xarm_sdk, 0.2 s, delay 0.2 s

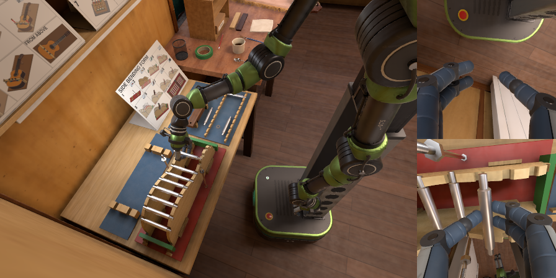R 572 111 987, -1 -1 -100, -28 -96 1, 10, tips 0 -13 144, 12 14 146, -12 14 146. L 35 221 660, 0 0 -100, -100 0 0, 34, tips 0 26 146, 12 -25 147, -12 -25 147. Base. Camera 336 603 1846, 14 -55 -83, -99 -9 -10
right.set_servo_cartesian([571.8, 110.7, 987.0, 179.3, 0.1, -16.1])
right.set_gripper_position(65)
right.move_thumb(0.0, -13.2, 144.0)
right.move_index(11.5, 13.5, 145.8)
right.move_middle(-11.5, 13.6, 146.2)
left.set_servo_cartesian([34.8, 221.0, 660.4, 179.8, 0.1, -90.0])
left.set_gripper_position(227)
left.move_thumb(0.0, 25.7, 145.6)
left.move_index(11.5, -25.0, 146.6)
left.move_middle(-11.5, -25.0, 146.6)
base.move(0.0, 0.0, 0.0)

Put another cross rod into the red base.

right.set_servo_cartesian([573.8, 115.6, 985.1, 180.2, -0.2, -16.2])
right.set_gripper_position(0)
right.move_thumb(0.0, 6.6, 134.1)
right.move_index(11.5, -4.5, 137.9)
right.move_middle(-11.5, -5.4, 137.2)
left.set_servo_cartesian([34.6, 220.7, 660.4, 179.9, 0.1, -90.0])
left.set_gripper_position(230)
left.move_thumb(0.0, 26.2, 145.8)
left.move_index(11.5, -25.3, 146.7)
left.move_middle(-11.5, -25.3, 146.7)
base.move(-0.1, -0.1, 0.0)
